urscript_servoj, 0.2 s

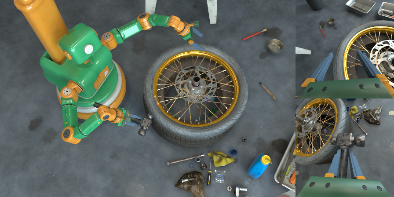R joints 93 54 -63 112 91 -81 -123, 423 -112 297, 45 39 -80, 13 -92 -38, 25. L joints 102 61 -69 70 61 -88 -147, 495 431 333, 56 32 -77, 51 -86 2, 80. Torso joints 13. Camera 836 -517 1822, -26 32 -91, 86 51 -6
servoj([1.6191, 0.9490, -1.1031, 1.9551, 1.5916, -1.4156, -2.1413]) # right
rq_move(176) # right
servoj([1.7828, 1.0590, -1.2037, 1.2164, 1.0643, -1.5359, -2.5622]) # left
rq_move(0) # left
set_torso([0.013])

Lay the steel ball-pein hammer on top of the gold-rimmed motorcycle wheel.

servoj([1.6844, 0.7627, -1.1083, 1.8478, 1.5796, -1.4314, -2.1343]) # right
rq_move(255) # right
servoj([1.7845, 1.0599, -1.2024, 1.2164, 1.0652, -1.5364, -2.5635]) # left
